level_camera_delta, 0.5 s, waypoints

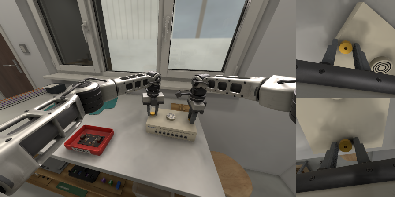R 229 347 412, 0 100 0, 14 0 99, 34. L 25 348 462, 0 100 0, 99 0 11, 34. Base. Camera 427, 0 48 88, 100 0 0

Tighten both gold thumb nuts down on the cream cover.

R500501500500362500500 L501500500500361500500 B500500500
